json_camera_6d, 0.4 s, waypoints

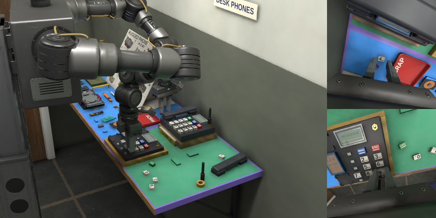R -121 139 1549, 1 89 45, 48 40 -79, 19. L 7 1 1848, 1 89 46, -80 28 -53, 28. Base. Camera 881, 0 -89 -45
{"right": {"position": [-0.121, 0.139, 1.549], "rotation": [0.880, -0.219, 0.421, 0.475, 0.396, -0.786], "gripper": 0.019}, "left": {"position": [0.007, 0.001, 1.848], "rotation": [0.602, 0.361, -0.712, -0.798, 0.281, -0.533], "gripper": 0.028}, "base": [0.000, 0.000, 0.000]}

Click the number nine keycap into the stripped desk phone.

{"right": {"position": [-0.122, 0.151, 1.555], "rotation": [0.880, -0.219, 0.421, 0.475, 0.397, -0.785], "gripper": 0.000}, "left": {"position": [0.007, 0.001, 1.848], "rotation": [0.602, 0.361, -0.712, -0.798, 0.280, -0.533], "gripper": 0.028}, "base": [0.000, 0.000, 0.000]}
